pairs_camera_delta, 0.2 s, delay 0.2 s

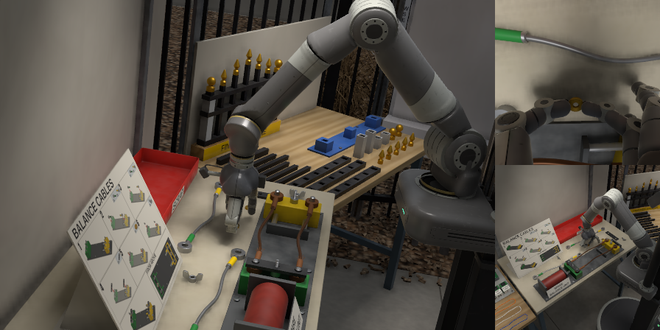R -33 152 1980, -10 89 45, 17 -43 89, 15, tips 0 -23 158, 30 95 176, 0 16 161, -30 95 176. Camera 1751, 13 -92 -38

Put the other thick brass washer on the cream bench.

position x=-2 y=+15 z=+6 rotation rx=+0.2 ry=+0.1 rz=+0.6 grip=-14 thumb thumb_x=+0 thumb_y=+8 thumb_z=-4 index index_x=+0 index_y=+0 index_z=+0 middle middle_x=+0 middle_y=-14 middle_z=-7 ring ring_x=+0 ring_y=+0 ring_z=+0
